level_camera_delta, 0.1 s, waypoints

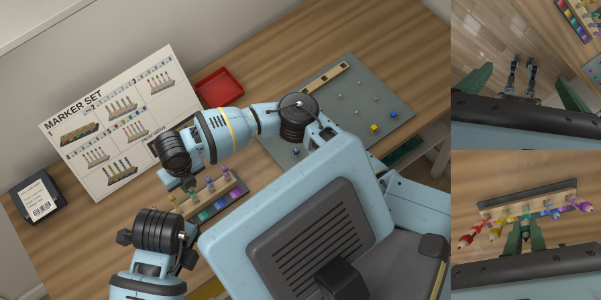R -271 1328 593, 0 100 0, 83 0 56, 15. L -221 1058 301, 0 100 0, 44 0 90, 110. Base. Camera 1481, -11 88 46, 99 13 0

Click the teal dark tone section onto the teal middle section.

R500509500500500500485 L500500500500500500500 B500500500
